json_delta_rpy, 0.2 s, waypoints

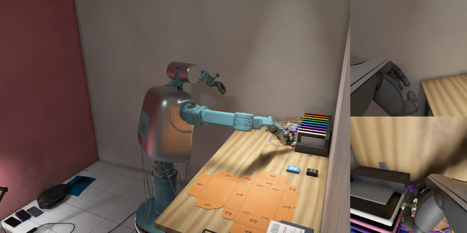R 704 -398 81, 100 2 -4, -4 5 -100, 1, tips 16 35 106, 18 58 109, 7 45 63. L 535 126 249, 47 -40 -79, -64 -76 0, 6, tips 18 -32 107, 18 -62 108, 6 -43 74. Base. Camera -481 -1618 804, 32 89 -34, 93 -35 -5

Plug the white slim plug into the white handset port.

{"right": {"position": {"x": 2.3, "y": -3.7, "z": -1.2}, "rotation": {"roll": -0.5, "pitch": -0.5, "yaw": -0.2}, "thumb": {"thumb_x": 6.9, "thumb_y": 26.2, "thumb_z": -18.2}, "index": {"index_x": 5.6, "index_y": -25.2, "index_z": -20.7}, "middle": {"middle_x": 0.0, "middle_y": -0.3, "middle_z": 0.9}}, "left": {"position": {"x": 0.1, "y": -0.6, "z": 0.1}, "grip": 0.07, "thumb": {"thumb_x": -0.1, "thumb_y": -0.2, "thumb_z": -0.1}, "index": {"index_x": 0.0, "index_y": 0.3, "index_z": -0.1}, "middle": {"middle_x": -0.1, "middle_y": -0.2, "middle_z": 0.7}}, "base": {"forward": 0.2, "left": 0.1, "turn_left": 0.0}}
